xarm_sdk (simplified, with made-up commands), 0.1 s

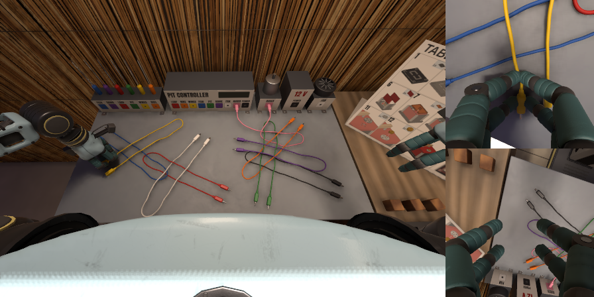R 261 -416 213, 0 0 -100, -30 95 0, 40, tips 18 -28 131, 19 28 131, -19 28 131, -19 -28 131. L 341 395 23, 0 0 -100, -79 -61 0, 0, tips 18 5 131, 19 -5 132, -19 -8 131, -19 12 130. Base. Head 0 63. Camera 115 0 542, 45 0 -89, 0 -100 0
right.set_servo_cartesian([260.9, -415.6, 213.3, 179.8, 0.2, -162.6])
right.set_gripper_position(304)
right.move_thumb(18.3, -28.1, 131.2)
right.move_index(18.6, 28.0, 131.3)
right.move_middle(-18.6, 28.3, 130.9)
right.move_ring(-18.6, -28.5, 130.6)
left.set_servo_cartesian([340.6, 395.0, 23.4, 179.9, 0.0, -52.6])
left.set_gripper_position(0)
left.move_thumb(18.1, 5.4, 131.0)
left.move_index(18.6, -5.5, 131.9)
left.move_middle(-18.6, -8.1, 130.5)
left.move_ring(-18.6, 12.4, 130.3)
base.move(0.0, 0.0, 0.0)
head.move(-0.1, 63.1)

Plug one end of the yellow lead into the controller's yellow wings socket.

right.set_gripper_position(300)
right.move_thumb(18.3, -28.5, 131.3)
right.move_index(18.6, 27.7, 131.2)
right.move_middle(-18.6, 28.0, 130.8)
right.move_ring(-18.6, -29.1, 130.7)
left.set_servo_cartesian([343.8, 388.1, 64.9, 180.0, 0.2, -59.7])
left.move_thumb(18.4, -32.0, 98.1)
left.move_index(18.6, 43.7, 74.4)
left.move_middle(-18.6, 40.0, 78.7)
left.move_ring(-18.6, -36.8, 81.5)
base.move(-0.1, 0.0, 0.0)
